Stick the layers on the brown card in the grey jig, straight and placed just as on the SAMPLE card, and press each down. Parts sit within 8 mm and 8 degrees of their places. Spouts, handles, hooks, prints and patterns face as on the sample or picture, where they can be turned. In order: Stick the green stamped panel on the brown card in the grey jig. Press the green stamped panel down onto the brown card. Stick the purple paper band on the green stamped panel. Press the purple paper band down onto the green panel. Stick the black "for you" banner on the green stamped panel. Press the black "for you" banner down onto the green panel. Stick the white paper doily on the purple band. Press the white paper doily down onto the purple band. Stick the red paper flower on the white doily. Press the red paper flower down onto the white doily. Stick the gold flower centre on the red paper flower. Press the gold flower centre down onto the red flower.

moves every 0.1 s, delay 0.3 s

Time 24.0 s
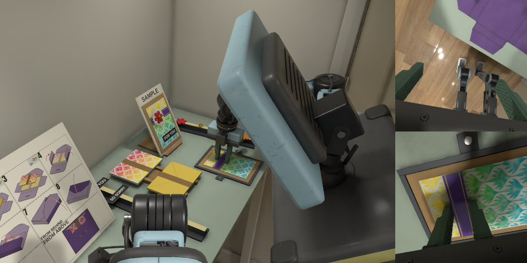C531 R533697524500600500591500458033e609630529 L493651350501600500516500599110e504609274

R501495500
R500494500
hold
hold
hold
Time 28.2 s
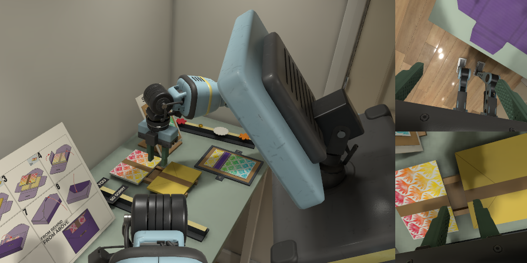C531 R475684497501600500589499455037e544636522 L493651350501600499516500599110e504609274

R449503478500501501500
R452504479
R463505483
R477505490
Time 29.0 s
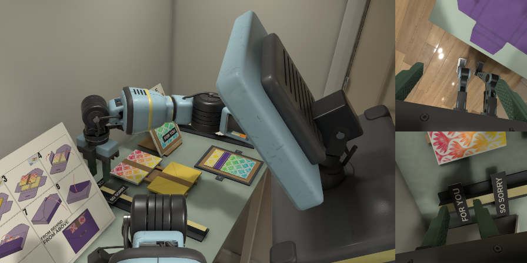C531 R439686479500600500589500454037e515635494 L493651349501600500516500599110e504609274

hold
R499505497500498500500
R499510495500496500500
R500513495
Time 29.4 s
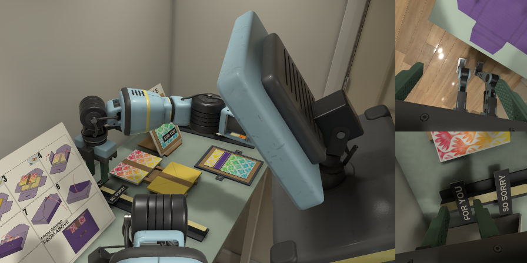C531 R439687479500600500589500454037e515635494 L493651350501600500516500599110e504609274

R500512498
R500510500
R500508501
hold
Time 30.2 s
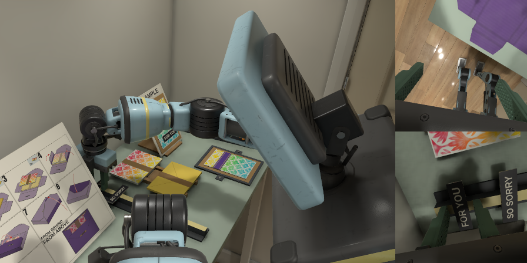C531 R439693478500600500591500458037e515638493 L493651350501600500516500599110e504609274

hold
hold
hold
R502498501
R507491503500500501497
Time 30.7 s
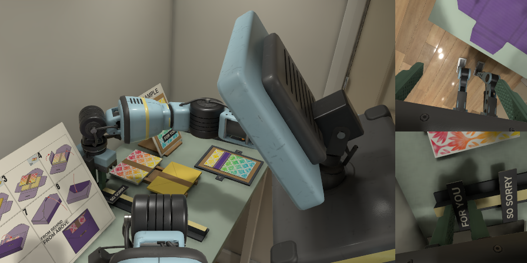C531 R439693478501600500591499458021e515638493 L493651350501600500516500599110e504609274

R518485507
R534484511
R545487515
R549490516
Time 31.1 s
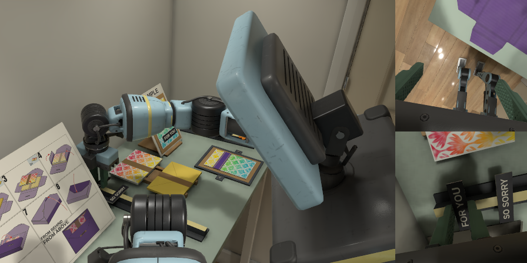C531 R443690479500600500591500458021e518637499 L493651350501600500516500599110e504609274

R549493516
R549495516
R550496517
R550498517
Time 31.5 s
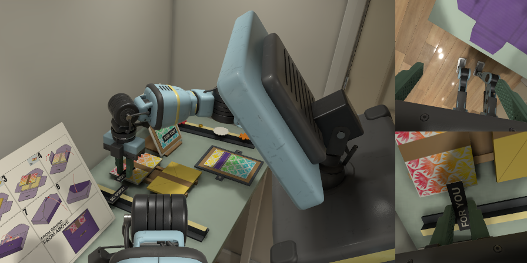C531 R463685486499600500591501458021e535636516 L493651350501600500516500599110e504609274

R550499517e546495521
R550499517
R550499517
R550502517
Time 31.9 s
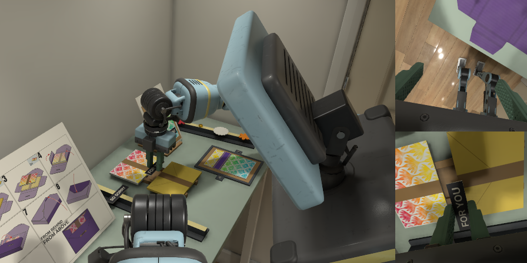C531 R485684494499600500591501458021e555635527 L493651350501600500516500599110e504609274

R549502516
R549502516500500499500
R549503516
R549504517
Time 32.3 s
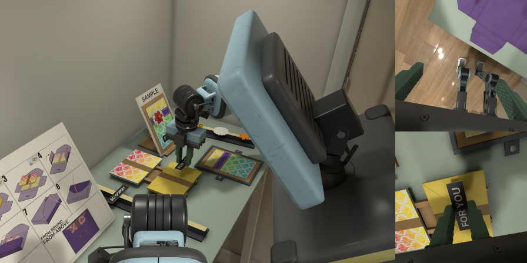C531 R506684501499600500591501458021e578634533 L493651350501600500516500599110e504609274

R549505517
R549506517e557495488
R550509517
R548512516
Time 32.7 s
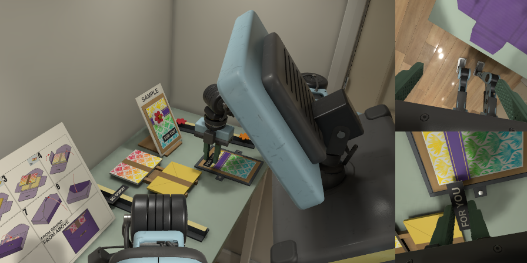C531 R530686510500600500591500457021e602630531 L493651350501600500516500599110e504609274

R541513513
R527511509
R514508505
hold
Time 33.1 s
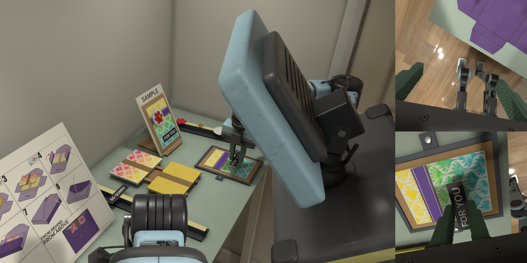C531 R549691516500600500590500457021e624628523 L493651350501600500516500599110e504609274

hold
hold
R500505500
R500509500
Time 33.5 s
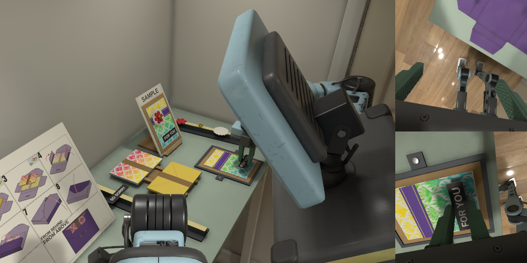C531 R551692517500600500591500458021e628627521 L493651350501600500516500599110e504609274

R500510500
R500508500
R500507500
R500505500
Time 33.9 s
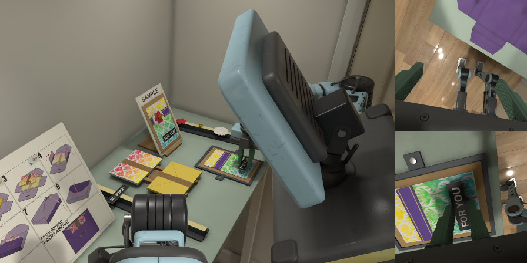C531 R551696517500600500590500457021e627627522 L493651350501600500516500599110e504609274

hold
hold
R499500500501500500508
R499499500
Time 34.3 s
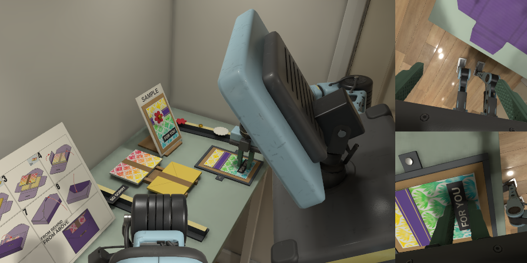C531 R551697517500600500590500457021e627627522 L493651350501600500516500599110e504609274

R500496500
R501493500
hold
R500498500
hold
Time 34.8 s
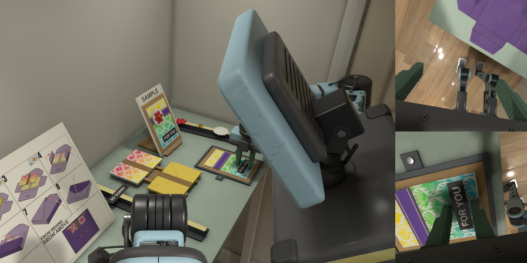C531 R551696517500600500591500457029e627627522 L493651350501600500516500599110e504609274

hold
R500500500500500500471
hold
hold
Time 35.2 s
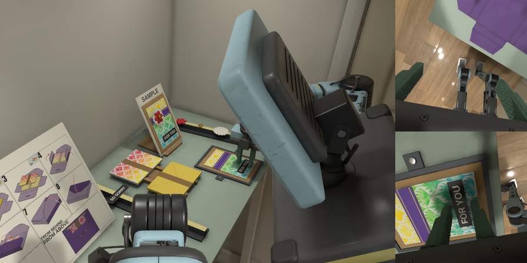C531 R551695517500600500590500457029e627626522 L493651350501600500516500599110e504609274

hold
hold
hold
hold
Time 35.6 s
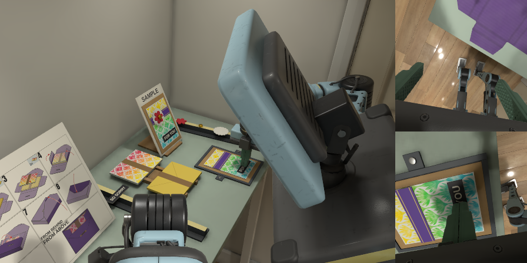C531 R551695517500600500590500457000e627626522 L493651350501600500516500599110e504609274

R500502500e499504500
R500505500
R500506500
R500505500
R500504501
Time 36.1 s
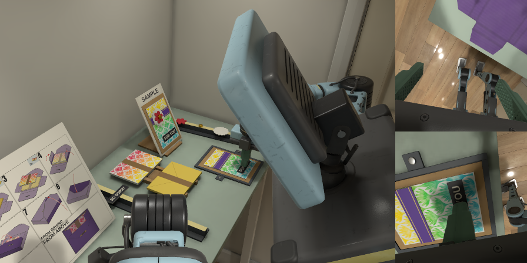C531 R551696517500600500591500457000e627627522 L493651350501600500516500599110e504609274

R500505501
hold
R500504500
R500499500
R500493500
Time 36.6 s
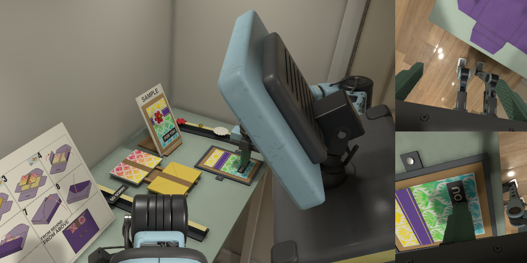C531 R551697517500600500590500457000e627627522 L493651349501600500516500599110e504609274

R500492500
hold
hold
hold
R499493504500500500540
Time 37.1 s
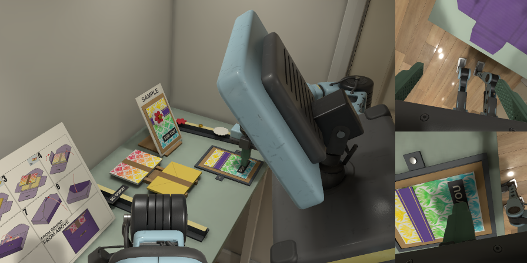C531 R551695517500600500590500457000e627627522 L493651350501600500516500599110e504609274

R496485510500500500540
R489480523500499500540
R482479536500498500540e484504509
R479484544500498500540e477508512
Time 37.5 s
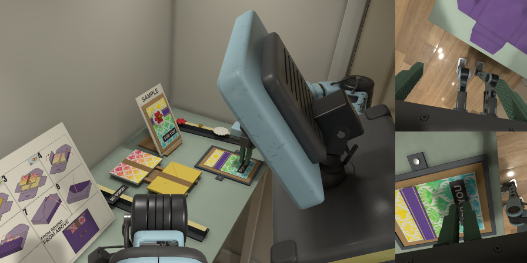C531 R550691519500600501590500457022e627627522 L493651350501600500516500599110e504609274

R478490547500498500538
R477495549500497500500
R477499548500497500500
R477502548501497500500
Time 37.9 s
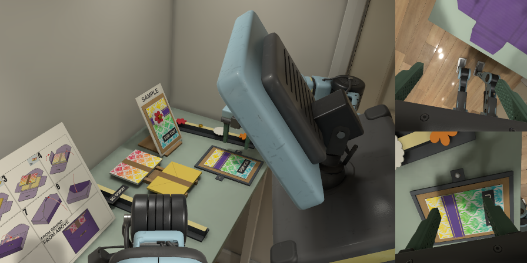C531 R541684537500600500592500460080e618629526 L493651350501600500516500599110e504609274

R479505547
R484507535501498500500
R490506522
R496504510
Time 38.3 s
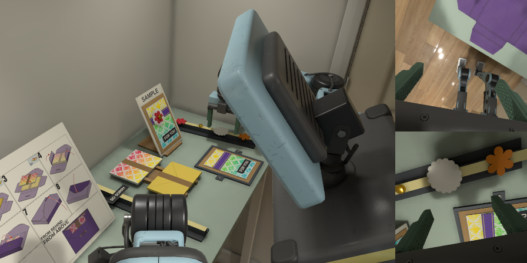C531 R531685557500600499593500464089e604630531 L493651350501600500516500599110e504609274

R499502503
hold
R500500500
R501501500
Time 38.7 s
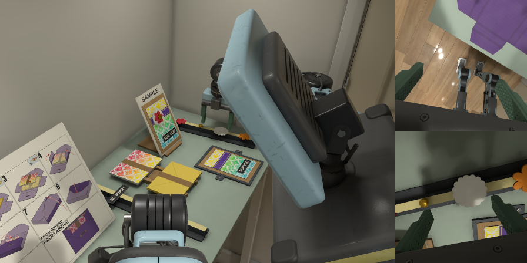C531 R528686563500600500594500465089e599631532 L493651350501600500516500599110e504609274

R505505502
R509509503
R507511502
R503512500
R500510500
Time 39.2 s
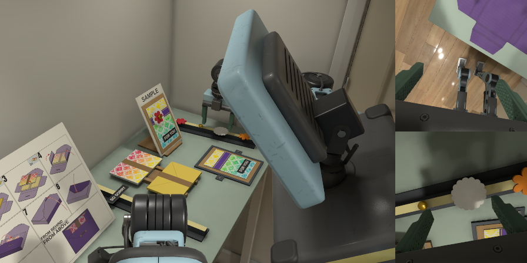C531 R530688564500600500594500465089e601631531 L493651350501600500516500599110e504609274

R500508500
hold
hold
R500501500500500500463
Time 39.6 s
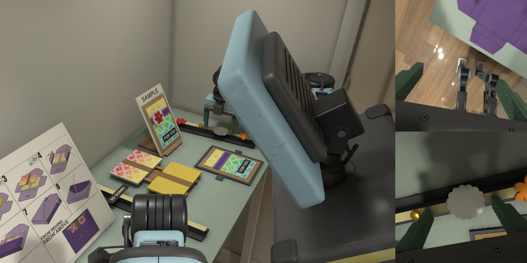C531 R531693564500600500594500465089e601631531 L493651350501600500516500599110e504609274

hold
R499501500
hold
hold
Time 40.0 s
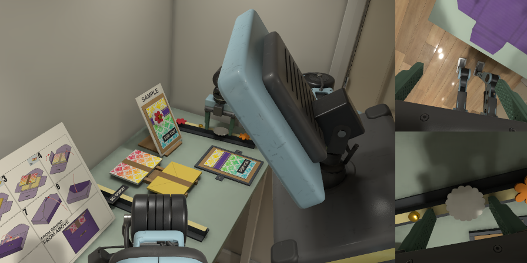C531 R532693564501600500594499465067e601631531 L493651350501600500516500599110e504609274

hold
R499501500500500500495
hold
R500500500
R500493498
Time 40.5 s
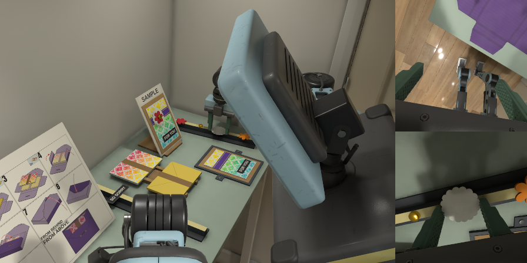C531 R531693564500600500594500465055e601631531 L493651350501600500516500599110e504609274

R500485492
R499480477500501500500e509502499
R500480463500502500500
R500485455500503500500
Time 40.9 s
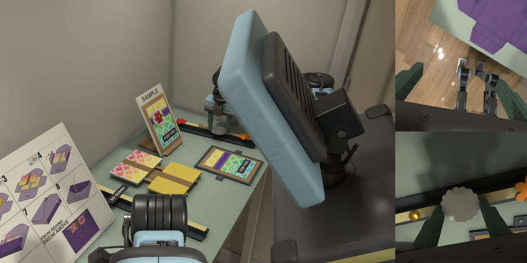C531 R531690562500600500594500465055e602630531 L493651350501600500516500599110e504609274

R499493452499503500500
R499500450499503500500
R499504450499504500500
R499511453499504500500
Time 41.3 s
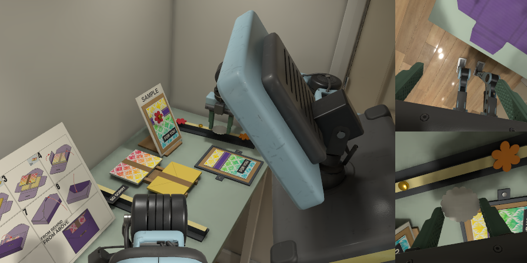C531 R531684547500600501592500462055e607630530 L493651350501600500516500599110e504609274

R499517456499503500500
R499517469
R499514484500501500500
R500509494
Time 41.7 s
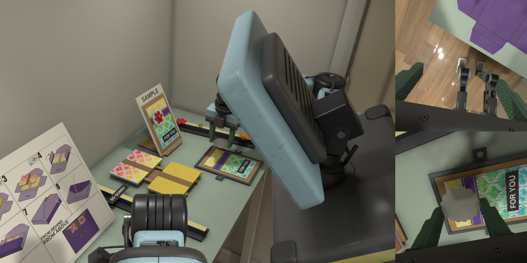C531 R531688523500600500590500457055e608629530 L493651350501600500516500599110e504609274

hold
hold
hold
hold
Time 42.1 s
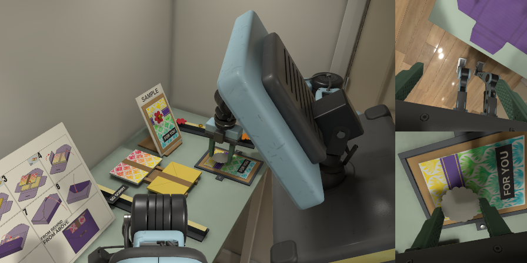C531 R531692519500600500590500456055e607629530 L493651350501600500516500599110e504609274

hold
R500499501
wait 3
R501505500500501500500
R502510500500502500500
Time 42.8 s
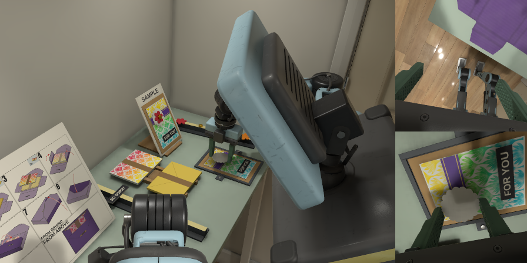C531 R531692519500600500590500456055e607629530 L493651350501600500516500599110e504609274

R502511500
R501509500
R500507500e499505501
R499505500
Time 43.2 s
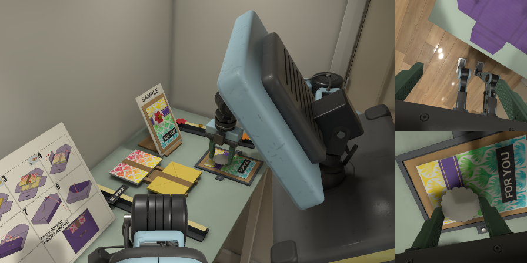C531 R532695519500600500589500454055e607629530 L493651350501600500516500599110e504609274

hold
hold
hold
R500501500499500500510
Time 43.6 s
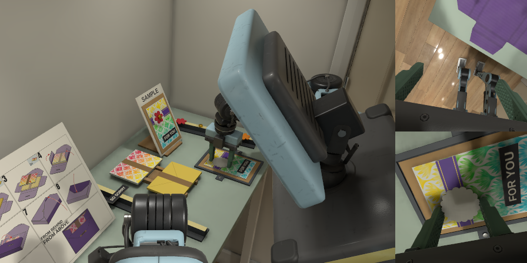C531 R531697519500600501589500454055e607631530 L493651350501600500516500599110e504609274

R500500500499500500508
hold
hold
R500499500
R500496500
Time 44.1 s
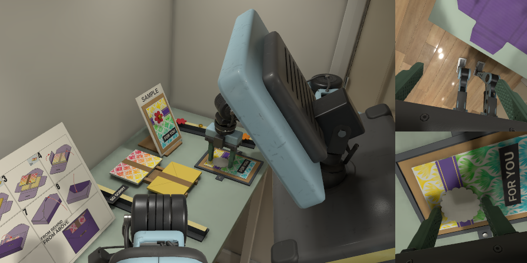C531 R531697519500600500589500454063e607631530 L493651350501600500516500599110e504609274

R500494500
R500495500
hold
hold
hold
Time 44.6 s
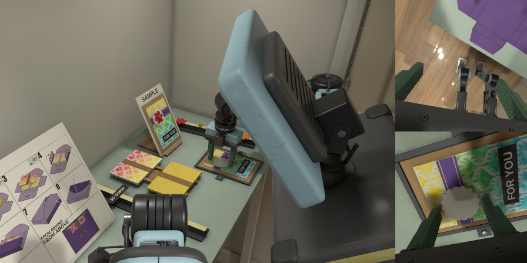C531 R531695519500600500589500454063e608630530 L493651350501600500516500599110e504609274

hold
hold
R500501499
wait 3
R500500500500500500460
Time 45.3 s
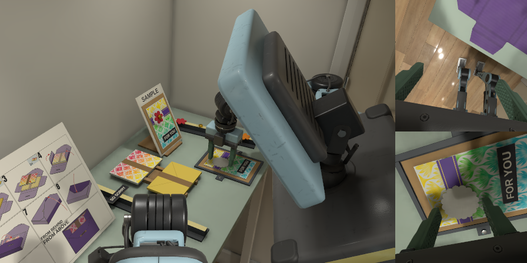C531 R531695519500600500589500454063e608630530 L493651350501600500516500599110e504609274

R500500500500500500460
R500500500500500500460
R500500500500500500460
R500500500500500500466
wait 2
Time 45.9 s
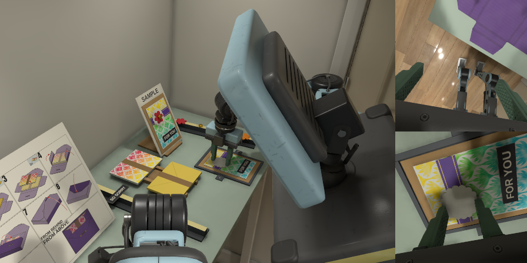C531 R531695519500600500589500454020e608630530 L493651350501600500516500599110e504609274

hold
R501501501
R502503503
R502505504
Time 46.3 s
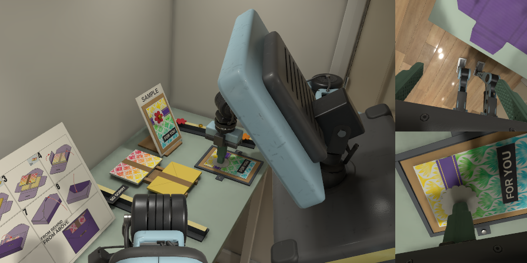C531 R531695519500600500589500454000e608630530 L493651350501600500516500599110e504609274

R501506502
R500505500
R500505500
R500506500
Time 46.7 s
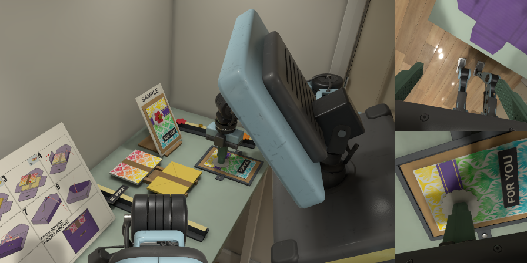C531 R532696520500600500589500454000e608630530 L493651349501600500516500599110e504609274

hold
R500502500
R500496500
R500493500
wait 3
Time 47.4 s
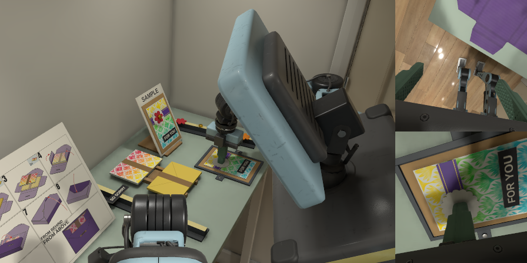C531 R532695520500600500589500454000e608630530 L493651350501600500516500599110e504609274

R498493504500500500540
R496486510500500500540
R491482523500499500540
R487481536500498500540
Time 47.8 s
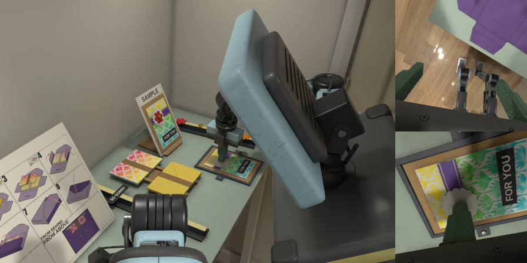C531 R532694520500600500589500454000e608630530 L493651350501600500516500599110e504609274

R484484543500498500528
R483489545501498500500
R482493546501497500500
R481496546
